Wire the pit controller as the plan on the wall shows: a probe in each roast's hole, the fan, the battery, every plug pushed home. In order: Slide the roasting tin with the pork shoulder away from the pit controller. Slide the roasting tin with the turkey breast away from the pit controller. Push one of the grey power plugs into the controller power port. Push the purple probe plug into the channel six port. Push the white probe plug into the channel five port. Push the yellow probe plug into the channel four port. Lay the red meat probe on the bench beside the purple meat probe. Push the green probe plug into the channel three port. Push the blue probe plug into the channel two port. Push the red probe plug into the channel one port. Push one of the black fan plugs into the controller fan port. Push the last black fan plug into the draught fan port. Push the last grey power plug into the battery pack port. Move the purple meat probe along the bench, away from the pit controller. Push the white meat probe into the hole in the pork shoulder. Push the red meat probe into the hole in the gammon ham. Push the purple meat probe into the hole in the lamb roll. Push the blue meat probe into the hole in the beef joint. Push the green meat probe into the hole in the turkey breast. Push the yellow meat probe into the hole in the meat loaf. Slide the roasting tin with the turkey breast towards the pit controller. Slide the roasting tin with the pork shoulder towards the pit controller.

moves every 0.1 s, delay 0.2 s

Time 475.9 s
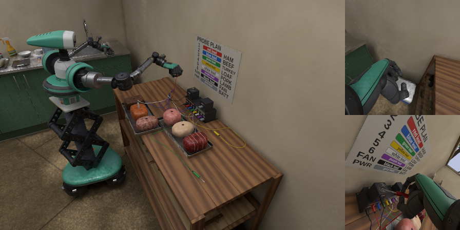C535 R510659599539589475585455474001t519534607i521556608m506546563r490544555l478542550e423642545 L356666730553581475461497408011t518471606i517434608m506456574r490460566l478460559e246668705

R494496476480496501500t501522486i504481487
R495496475481496501500t500517490i503485490m500500499
R495498475480496501500t499513493i502488493
R495499475480496501500t500516491i503485491
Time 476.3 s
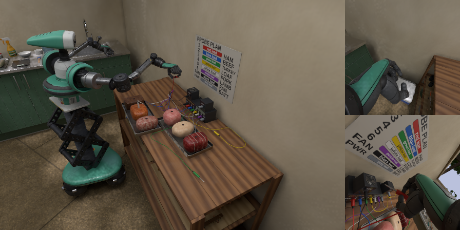C535 R507657588540579454587451492000t521535606i519556608m506546563r490544555l478542550e420643539 L356666730553581475461497408011t518471606i517434608m506456574r490460566l478460559e246668705

R494500475480496501500t500518489i503482488
R494501474481496501500t500521487i502480486
R494502474481496501500t501523485i505479485m500500501
R494502473480497501500t501525483i505477483
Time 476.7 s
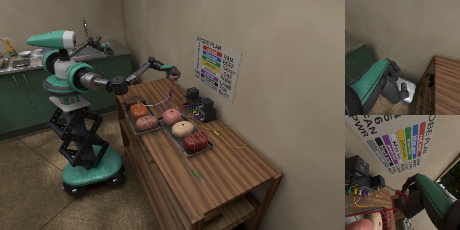C535 R505656577543564436587453511001t521535606i519556608m506545562r490544555l478542550e417644531 L356666730553581475461497408011t518471606i517434608m506456574r490460566l478460559e246668705

R494502474480497501500
R495502474480496502500i506477482
R495502473480496502500
R494502473481496501500
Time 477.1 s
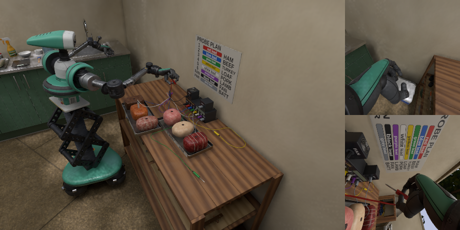C535 R503656566546545423587459528000t521536606i519556608m506545563r490544555l478542550e412646523 L356666730553581475461497408011t518471606i517434608m506456574r490460566l478460559e246668705

R494504473481496501500
R494508473482496501500
R494517472487497501500e482504480
R495525474e484505483
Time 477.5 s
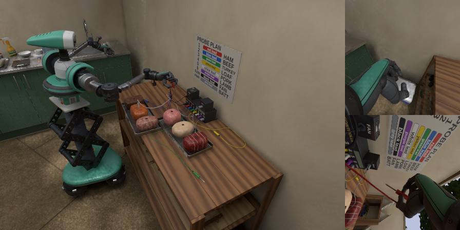C535 R501657555550524417586471542000t521536606i519556608m506545563r490544555l478542550e405646515 L356666730553581475461497408011t518471606i517434608m506456574r490460566l478460559e246668705

R497528482498500500500
R498524491
R499515497
hold
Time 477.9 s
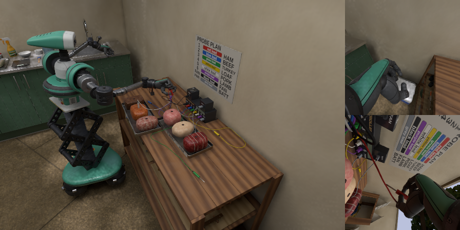C535 R500666546551517416585475546000t521536606i519556608m506545563r490544555l478542550e401648510 L356666730553581475462497408011t518471606i517434608m506456574r490460566l478460559e246668706

R500500500t500523484i505478483
Rt499519488i504481487m500500499
Rt498515491i503484490m500500498l500501499
Rt498512493i503487492m500500499
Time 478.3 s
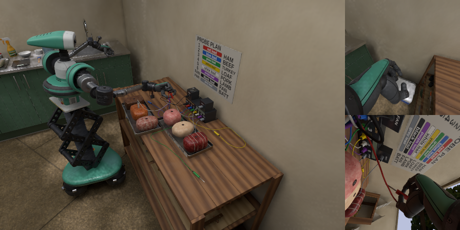C535 R499669546551517416585475546000t521536606i519556608m506545563r490544555l478542550e401648511 L356666730553581475461497408011t518471606i517434608m506456574r490460566l478460559e246668706

hold
Rt499513493m500500501l501499501
hold
hold
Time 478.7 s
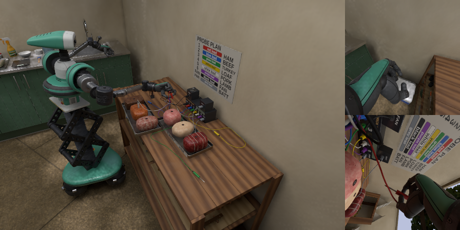C535 R500669546551517416585475546001t520535607i518556609m506545562r490544555l478543550e401648511 L356666730553581475461497408011t518471606i517434608m506456574r490460566l478460559e246668706

R500502500499500504500
R501506500498500509500
R501509501496500513500
R501511501495500515500
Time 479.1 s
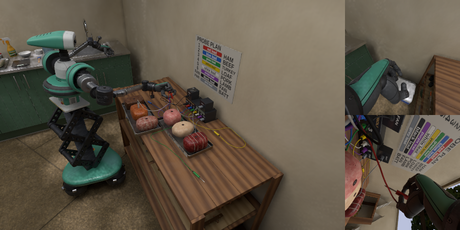C535 R500669546550518415586478546001t520535607i518556609m506545562r490544555l478542550e401648511 L356666730553581475461497408011t518471606i517434608m506456574r490460566l478460559e246668706

R500510500495500514500
R500507500497500511500
hold
hold
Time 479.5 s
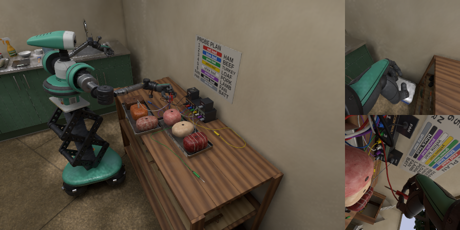C535 R500674546546521414588498547001t520535607i518556609m506545562r490544555l478542550e402647512 L356666730553581475462497408011t518471606i517434608m506456574r490460566l478460559e246668706

R500500500500500500500
hold
hold
hold
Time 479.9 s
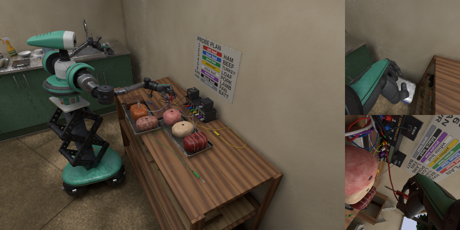C535 R500674546546522414588501547001t520535607i518556609m506545562r490544555l478542550e403647512 L356666730553581475462497408011t518471606i517434608m506456574r490460566l478460559e246668706

R499504499
R499509499
R500512500
R501513500
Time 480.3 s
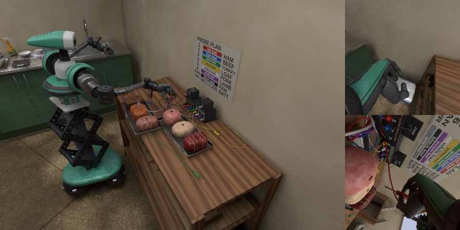C535 R500675546546523414588501547001t520535607i518556609m506545562r490544555l478542550e403647512 L356666730553581475462497408011t518471606i517434608m506456574r490460566l478460559e246668706

R500513500
R500512500
R500510501
R500509501
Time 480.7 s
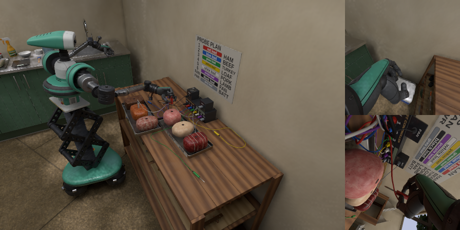C535 R500681546546522414588501547001t520535607i518556609m506545562r490544555l478542550e403647513 L356666730553581475462497408011t518471606i517434608m506456574r490460566l478460559e246668706

R500507500
R500505500
R499504500
R499505500
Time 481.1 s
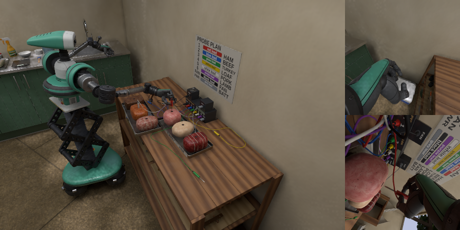C535 R500684546546522414588501547001t520535607i518556609m506545562r490544555l478542550e404648514 L356666730553581475462497408011t518471606i517434608m506456574r490460566l478460559e246668706

R500506499
R500505499
hold
R499501500
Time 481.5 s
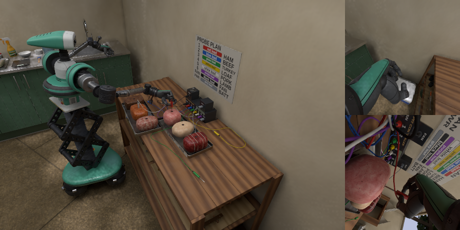C535 R500687546546522414588501547001t520535607i518556609m506545562r490544555l478542550e405648514 L356666730553581475462497408011t518471606i517434608m506456574r490460566l478460559e246668706

hold
hold
Rt500514492i503486491r500500501
R500501500500501500500t500518489i504482488
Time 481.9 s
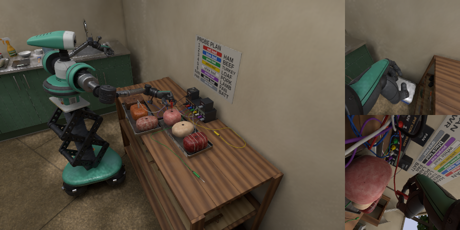C535 R500687546546522414588501547001t520535607i518556609m506545562r490544555l478542550e405648514 L356666730553581475462497408011t518471606i517434608m506456574r490460566l478460559e246668706

R500505500500501499500t501521487i505480486
R499510500501501498500t500517490i504484489r500500499
R499512500t500513493i503487492
R500513500
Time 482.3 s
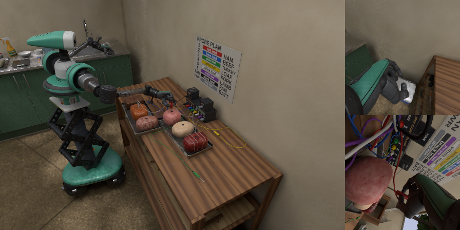C535 R500689546545522413589500546000t520535607i518556609m506545562r490544556l478542551e405648515 L356666730553581475461497408011t518471606i517434608m506456574r490460566l478460559e246668706

R500516499t500516491i503484490
R500516499t501518489i504482488
R500519499t502520487i504480486
R501518499t503522485i505478483
